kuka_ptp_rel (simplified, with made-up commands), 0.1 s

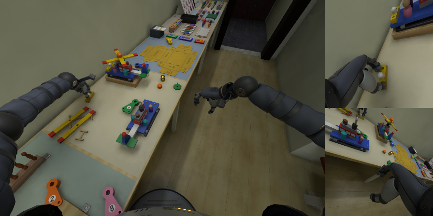R joints 52 56 -59 109 67 -57 6, 530 -200 123, 0 0 -100, 75 66 0, 62, tips 15 8 124, 24 85 126, 6 85 126, -10 41 66, -21 40 59. L joints 64 43 -75 49 54 -44 40, 702 461 36, 0 0 -100, -92 -39 0, 37, tips 15 -21 124, 24 -73 125, 6 -73 125, -10 -40 66, -21 -39 60. Torso joints 678. Base. Head 0 52. Camera 126 0 623, 62 0 -78, 0 -100 0

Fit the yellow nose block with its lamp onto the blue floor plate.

R: GRIP(62.5)
L: PTP_REL {A1 0.00, A2 -0.11, A3 0.01, A4 -0.19, A5 0.04, A6 0.05, A7 -0.10}
L: GRIP(35.6)
L: SET_thumb({thumb_x 0.0, thumb_y -1.9, thumb_z 0.0})
L: SET_index({index_x 0.0, index_y 1.9, index_z 0.0})
L: SET_middle({middle_x 0.3, middle_y 2.4, middle_z -0.1})
